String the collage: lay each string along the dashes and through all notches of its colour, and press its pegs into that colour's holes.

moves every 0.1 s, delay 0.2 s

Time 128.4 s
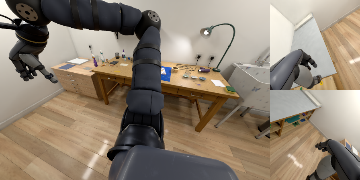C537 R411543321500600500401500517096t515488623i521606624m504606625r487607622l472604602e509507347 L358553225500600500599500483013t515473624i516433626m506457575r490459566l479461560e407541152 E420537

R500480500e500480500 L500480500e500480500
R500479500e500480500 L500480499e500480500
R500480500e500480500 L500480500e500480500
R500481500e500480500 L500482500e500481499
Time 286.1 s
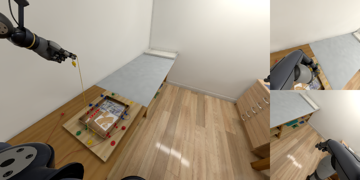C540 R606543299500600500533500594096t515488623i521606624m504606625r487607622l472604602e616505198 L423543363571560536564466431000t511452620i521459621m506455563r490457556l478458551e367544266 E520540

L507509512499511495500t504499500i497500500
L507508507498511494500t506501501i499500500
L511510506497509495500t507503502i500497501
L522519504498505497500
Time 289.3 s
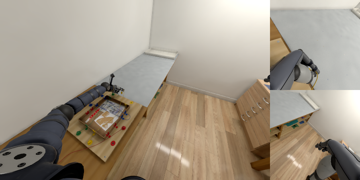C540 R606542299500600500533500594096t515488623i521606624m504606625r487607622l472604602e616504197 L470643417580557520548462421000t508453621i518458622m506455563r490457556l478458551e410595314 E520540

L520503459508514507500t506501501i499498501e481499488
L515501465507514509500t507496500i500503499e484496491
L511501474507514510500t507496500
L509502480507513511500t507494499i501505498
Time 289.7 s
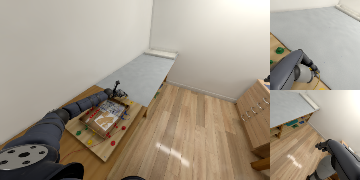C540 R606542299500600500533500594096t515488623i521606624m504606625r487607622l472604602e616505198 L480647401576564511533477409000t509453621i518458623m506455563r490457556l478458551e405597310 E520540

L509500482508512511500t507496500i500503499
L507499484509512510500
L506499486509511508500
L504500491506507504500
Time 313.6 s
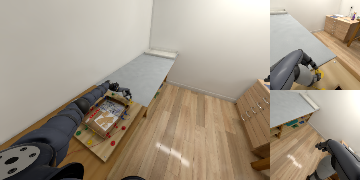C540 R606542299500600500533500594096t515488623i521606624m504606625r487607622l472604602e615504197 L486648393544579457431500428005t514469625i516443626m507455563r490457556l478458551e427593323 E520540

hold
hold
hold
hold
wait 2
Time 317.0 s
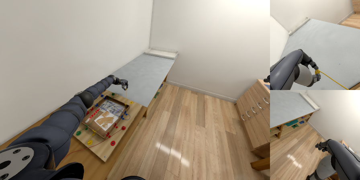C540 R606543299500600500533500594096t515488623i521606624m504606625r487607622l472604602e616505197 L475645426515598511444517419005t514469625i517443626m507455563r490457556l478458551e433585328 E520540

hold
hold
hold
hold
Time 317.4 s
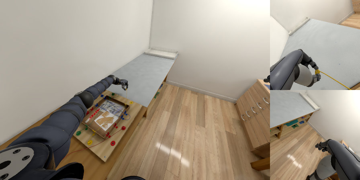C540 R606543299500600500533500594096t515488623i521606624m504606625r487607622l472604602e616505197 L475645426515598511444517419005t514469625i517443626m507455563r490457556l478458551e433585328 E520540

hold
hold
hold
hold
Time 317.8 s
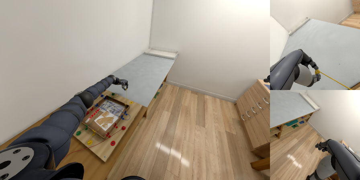C540 R606543299500600500533500594096t515488623i521606624m504606625r487607622l472604602e616505197 L475645426515598510444517419005t514469625i517443626m507455563r490457556l478458551e433585328 E520540

hold
hold
L505501488497504501500
L511502476493508501500
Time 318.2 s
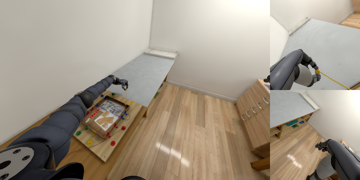C540 R606543299500600500533500594096t515488623i521606624m504606625r487607622l472604602e616505197 L475645426515598510444517419005t514469625i517443626m507455563r490457556l478458551e433585328 E520540

L515502466491511502500t503488497i501512496
L518502460489513502500t503489497i501511496
L517503461487511498500t503488497
L513502466486508494500t501486496i502514495
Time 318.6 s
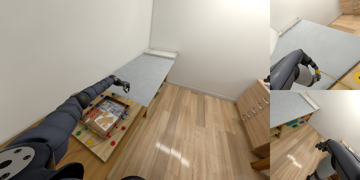C540 R606543299500600500533500594096t515488623i521606624m504606625r487607622l472604602e616505197 L481646414513599498434507425005t514469625i516443626m507455563r490457556l478458551e428586327 E520540

L507502475486504491500t501484495i503515494
L502501483486500488500t501482494i503517493
L500502486485499487500t502484495i503515494
L499503488486498487500t502489497i502510497
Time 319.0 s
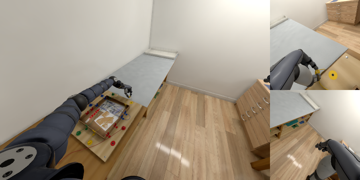C540 R606543299500600500533500594096t515488623i521606624m504606625r487607622l472604602e616505197 L486647400522595477427500431004t514469625i516444626m507455563r490457556l478458551e425588325 E520540

L499504488487498487500i501510497
L498504489488498488500
L499502494493499492500
L500501498
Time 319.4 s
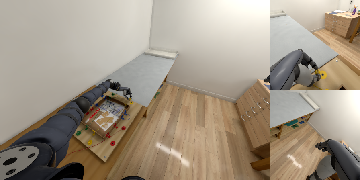C540 R606543299500600500533500594096t515488623i521606624m504606625r487607622l472604602e616505197 L486648394540582460429500429005t514469625i516443626m507455563r490457556l478458551e428591324 E520540

L500500499499500500500
L500500500
hold
hold
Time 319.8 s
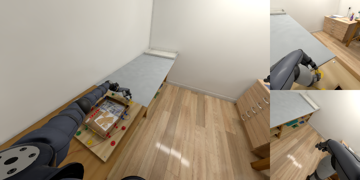C540 R606543299500600500533500594096t515488623i521606624m504606625r487607622l472604602e616505197 L486648393544578456430500429005t514469625i516443626m507455563r490457556l478458551e429593324 E520540

hold
hold
hold
hold
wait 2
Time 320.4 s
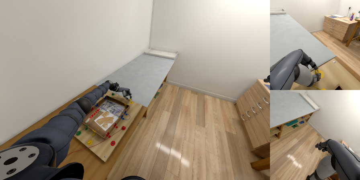C540 R606543299500600500533500594096t515488623i521606624m504606625r487607622l472604602e616505197 L486648393544578456430500429005t514469625i516443626m507455563r490457556l478458551e430592324 E520540

hold
hold
hold
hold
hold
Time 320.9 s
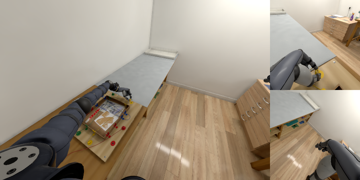C540 R606543299500600500533500594096t515488623i521606624m504606625r487607622l472604602e616505197 L486648393544578456430500429005t514469625i516443626m507455563r490457556l478458551e430592324 E520540

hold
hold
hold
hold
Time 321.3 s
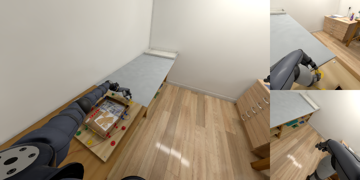C540 R606543299500600500533500594096t515488623i521606624m504606625r487607622l472604602e616505197 L486648393544578456430500429005t514469625i516443626m507455563r490457556l478458551e430592324 E520540

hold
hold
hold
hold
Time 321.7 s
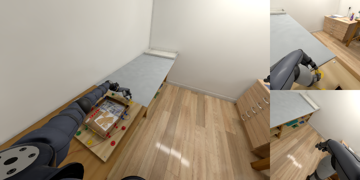C540 R606543299500600500533500594096t515488623i521606624m504606625r487607622l472604602e616505197 L486648393544578456430500429005t514469625i516443626m507455563r490457556l478458551e430592324 E520540

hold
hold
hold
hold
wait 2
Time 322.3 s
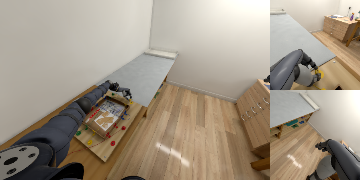C540 R606543299500600500533500594096t515488623i521606624m504606625r487607622l472604602e616505197 L486648393544578456430500429005t514469625i516443626m507455563r490457556l478458551e430592324 E520540

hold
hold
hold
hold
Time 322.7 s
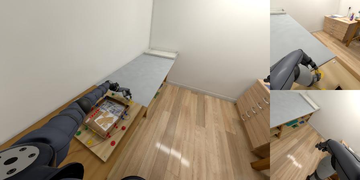C540 R606543299500600500533500594096t515488623i521606624m504606625r487607622l472604602e616505197 L486648393544578456430500429005t514469625i516443626m507455563r490457556l478458551e430592324 E520540

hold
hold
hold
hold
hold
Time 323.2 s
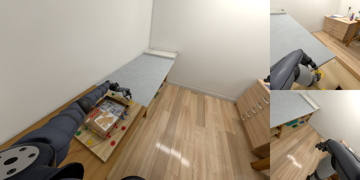C540 R606543299500600500533500594096t515488623i521606624m504606625r487607622l472604602e616505197 L486648393544578456430500429005t514469625i516443626m507455563r490457556l478458551e430592324 E520540

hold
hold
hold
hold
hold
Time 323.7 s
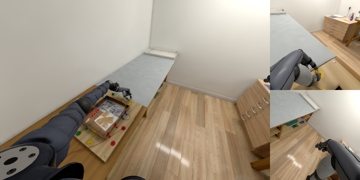C540 R606543299500600500533500594096t515488623i521606624m504606625r487607622l472604602e616505197 L486648393544578456430500429005t514469625i516443626m507455563r490457556l478458551e430592324 E520540

L503501497502500498500
L507501495503500496500t502486496i503514495
L506501495503500495500e491505495
L504501496503500495500
L502502498i501514495
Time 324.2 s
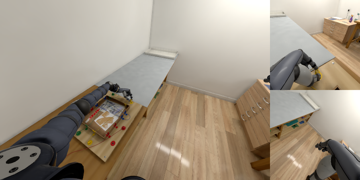C540 R606543299500600500533500594096t515488623i521606624m504606625r487607622l472604602e616505197 L488648392547578459430505429004t514468625i517443626m506455563r490457556l478458551e428594323 E520540

L501503499
L501504500
L501505500
L500506500
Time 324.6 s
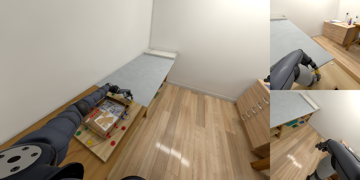C540 R606543299500600500533500594096t515488623i521606624m504606625r487607622l472604602e616504197 L489649391550577460430509429004t514469625i516443626m507455563r490457556l478458551e426595321 E520540

L499506500
L499506499t502484495i503515494
L500506499t501482494i503518493
Lt502479493i503520492
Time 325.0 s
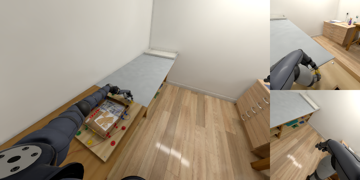C540 R606543299500600500533500594096t515488623i521606624m504606625r487607622l472604602e616505198 L489651391550577460430509429004t515469625i516443626m507455563r490457556l478458551e428596322 E520540

Lt502477492i504522490
Lt503475491i505525489
Lt503472489i505527487
hold
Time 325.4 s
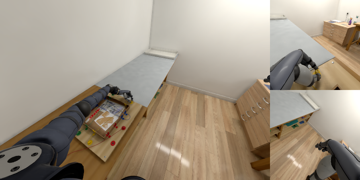C540 R606543299500600500533500594096t515488623i521606624m504606625r487607622l472604602e616505198 L489652391550577460430509429004t515468625i516444626m507455563r490457556l478458551e429596322 E520540

hold
hold
L500505500t504464483i506535480
L499507500t505462482i507536479
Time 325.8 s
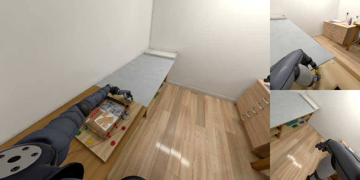C540 R606543299500600500533500594096t515488623i521606624m504606625r487607622l472604602e616505198 L489652391550577460430509429004t515468625i517444626m506455563r490457556l478458551e429596322 E520540

L499510499t505462481i507537478
L499514499
L499514499
L499516498
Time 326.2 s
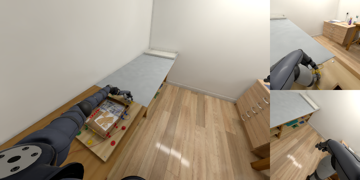C540 R606543299500600500533500594096t515488623i521606624m504606625r487607622l472604602e616505198 L489653391550577460430509429003t515467624i516444626m507455563r490457556l478458551e430597322 E520540

hold
hold
L500507499500500501500t502471488i505530485
L500501499500500500500t500490497i501511496
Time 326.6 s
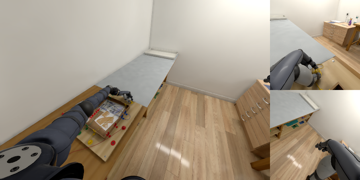C540 R606543299500600500533500594096t515488623i521606624m504606625r487607622l472604602e616505199 L489654392551577461430510429002t516467624i517443626m506455563r490457556l478458551e432597323 E520540

L500500499t500501500i500499500
L499498500t500502500i500498500
L495489503t500503500i500497500
L489478505501499501500t501504500i500497500
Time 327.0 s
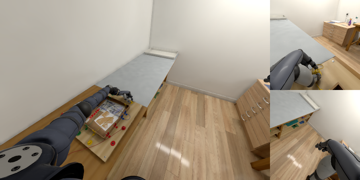C540 R606543299500600500533500594096t515488623i521606624m504606625r487607622l472604602e616504197 L489653391551576460430510429005t516469624i516441626m506455563r490457556l478458551e430597321 E520540

L478475501505499505500t500507500i499491499m500501505r500502504l501502503
L467478495509498509500t499501500i499496499m500501504l500501503
L462482489512498511500t499501500i499496499m500501507r500502507l500502505e443484481
L461485486513498512500m500500505r500500504l500501503
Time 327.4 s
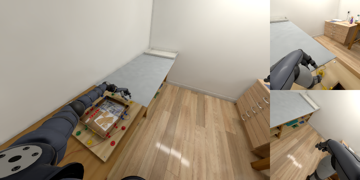C540 R606543299500600500533500594096t515488623i521606624m504606625r487607622l472604602e615504197 L481645392547581465430510429014t516474624i516435626m507456566r490458558l478459553e421595320 E520540

L462486486512498513500r500500502l500500503
L463487486512497513500m500500502r500500502l501500502
L463488487512497513500m500500502
L463488486511498514500m500500502r500500502l501500501
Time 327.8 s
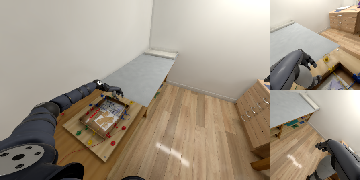C540 R606543299500600500533500594096t515488623i521606624m504606625r487607622l472604602e616505198 L464639387531594484431510428014t515474624i515432625m507457571r490459563l478460557e398587311 E520540

L463488487511498514500m500500502r500500502l500500501
L462489487512497514500
L461490486511498514500t500495499i500504499
L460490486511499515500t499500500i500499500
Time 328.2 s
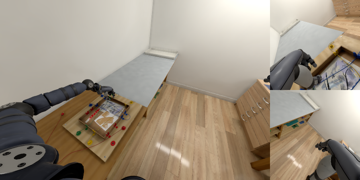C540 R606543299500600500533500594096t515488623i521606624m504606625r487607622l472604602e616504197 L446634382510599502433509427014t515474624i515432625m507457573r490459565l478460559e383576300 E520540

L459492487511500515500t500496499i500503499
L457495486511501514500t500502501i500499501
L455497485510503514500
L454499485510505514500
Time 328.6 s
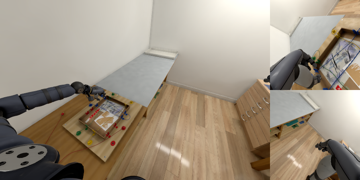C540 R606543299500600500533500594096t515488623i521606624m504606625r487607622l472604602e616504198 L427630376488597520432506427010t515471624i515434625m507457574r490459566l478460559e374564288 E520540

L454501485511507513500t500501500
L453504485511508513500
L453506485510510512500
L453508485510511510500
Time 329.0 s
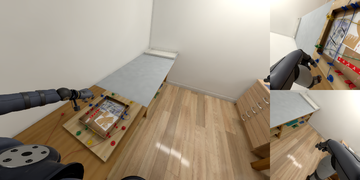C540 R606543299500600500533500594096t515488623i521606624m504606625r487607622l472604602e616504197 L406630370471588537425503434014t515473625i515433626m507457574r490459566l478460559e369550277 E520540

L453509485510512509500
L454511486510513509500
L454512486510514508500e499498493
L453511486510513507500e500499499
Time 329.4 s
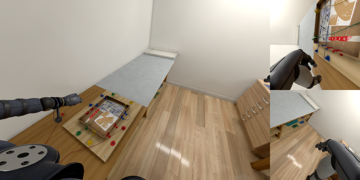C540 R606543299500600500533500594096t515488623i521606624m504606625r487607622l472604602e616505197 L385633364466576555414500448014t515474625i515433626m507457574r490459566l478460559e368544268 E520540

L452512485511513506500
L454513487511514505500
L455518488507514502500
L458523489503514499500
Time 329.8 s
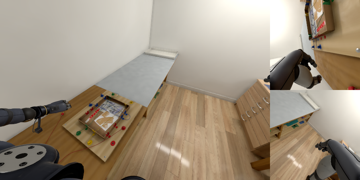C540 R606543299500600500533500594096t515488623i521606624m504606625r487607622l472604602e615504197 L365637358472562573406497467014t515474625i515433626m507457574r490459566l478460559e367545266 E520540

L468525492499513498500
L478522495496510498500
L488513498497505498500
hold
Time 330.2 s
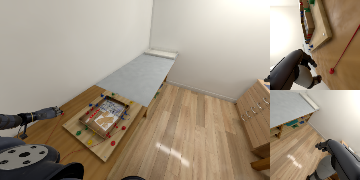C540 R606542299500600500533500594096t515488623i521606624m504606625r487607622l472604602e616505197 L350647354489561579401499487014t515474625i515433626m507457574r490459566l478460559e369557277 E520540

hold
hold
L500509504
L499520508
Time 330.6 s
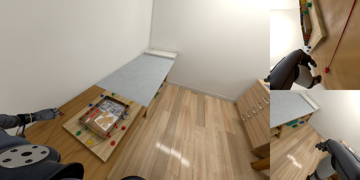C540 R606543299500600500533500594096t515488623i521606624m504606625r487607622l472604602e616504198 L348649354492562578401500490014t515474625i515433626m507457574r490459566l478460559e371563282 E520540

L500524510
L500520509501500500500t500495500i500505500
L500512504t500494500i500506500
L500504501i500507500
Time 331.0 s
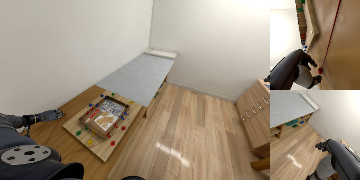C540 R606543299500600500533500594096t515488623i521606624m504606625r487607622l472604602e616504197 L348657357492562578401501490014t515474625i515433626m507457574r490459566l478460559e374572286 E520540

L500500500t500495500i501507500
Lt500495500i501507500
Lt501497499i501505499
Lt501492497i501509496m500500498r500500499l501500499
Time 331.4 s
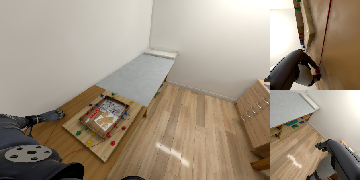C540 R606543299500600500533500594096t515488623i521606624m504606625r487607622l472604602e616504198 L348659358492561579401501490005t515468625i516440626m507457574r490459566l478460559e376577288 E520540

L500498500t502486495i502515494m500500497r500500497l501500497
L500487500t502481493i503518492m500500497
L500473500500499501500m500500497r500500497l501500498
L500460499502497502500t502481494i503518493m500500497r500500497l501499498
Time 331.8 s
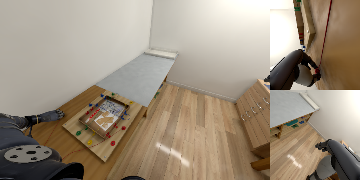C540 R606543299500600500533500594096t515488623i521606624m504606625r487607622l472604602e616504197 L348658357492562578401500490003t515467624i516442626m507457572r490459564l479460557e376576287 E520540

L503452499505495503500m500500497l500500498
L504448498507493505500m500500497r500500497l500500498
L506447498508492506500e490457453
L507448499508491505500i503519493m500500497r500499497l500499498
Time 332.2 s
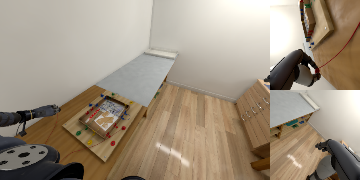C540 R606543299500600500533500594096t515488623i521606624m504606625r487607622l472604602e616504197 L348640358485557581401497483002t515466624i516441626m507457568r490459561l479460555e369558278 E520540

L506449499508490505500
L506449499508490505500
L506448499509490505500m500499498r500499498l500499499
L505448499509490505500
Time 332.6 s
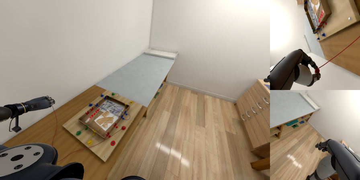C540 R606543299500600500533500594096t515488623i521606624m504606625r487607622l472604602e616504198 L349617357467545583406491468002t515466624i516441626m507456565r490459558l478459552e367541258 E520540

L504449499509490505500
L504449499509489504500
L505449500509489504500
L505449500509489504500
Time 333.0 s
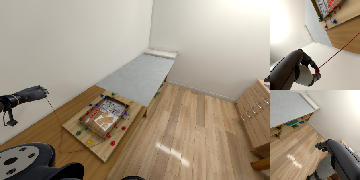C540 R606543299500600500533500594096t515488623i521606624m504606625r487607622l472604602e616504198 L351593357451530582413489452003t515466624i516441626m507455563r490458556l478458551e369535242 E520540

L504449500508489504500
L504449500508489504500
L504449500509489503500
L503449500509489503500
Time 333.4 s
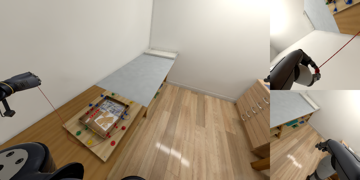C540 R606543299500600500533500594096t515488623i521606624m504606625r487607622l472604602e616504198 L352570356436517575423491437003t515466624i516441626m507455563r490458556l478458551e370542229 E520540

L503448500509488503500
L504448500509488503500
L504448500509488503500e494514520
L503448499509488502500e494510524
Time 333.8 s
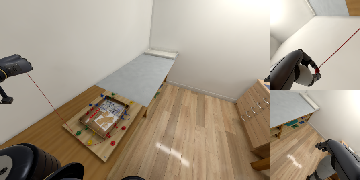C540 R606542299500600500533500594096t515488623i521606624m504606625r487607622l472604602e616504198 L354546356423504564436497424003t515466624i516441626m507455563r490458556l478458551e369555228 E520540

L504448500509489502500e495503530
L504448500509489502500e495498533
L503449500510488502500e496496535
L503449500510488501500e497497540
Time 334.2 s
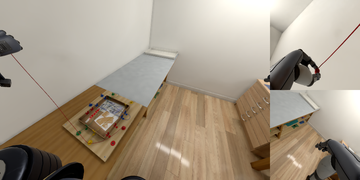C540 R606543299500600500533500594096t515488623i521606624m504606625r487607622l472604602e616505197 L355523355414494550450506414003t515466624i516441626m507455563r490458556l478458551e366559239 E520540

L504447500509489501500
L504448499509489501500
L505449499509489501500
L511452495508491501500
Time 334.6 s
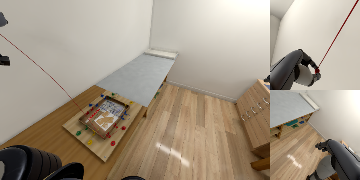C540 R606543299500600500533500594096t515488623i521606624m504606625r487607622l472604602e616504197 L356500354407487533465518408003t515466624i516441626m507455563r490458556l478458551e365556256 E520540

L518458492507493501500
L526467487
L531476484502499501500
L530486481501502501500
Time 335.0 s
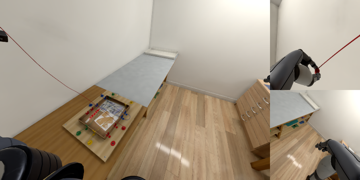C540 R606543299500600500533500594096t515488623i521606624m504606625r487607622l472604602e616505197 L361480351403484520476529407003t515466624i516441626m507455563r490458556l478458551e370553278 E520540

L525495480500504501500
L514505482500505501500t503482493r499499500l500500499
L503513487500506500500
L497516492498509501500
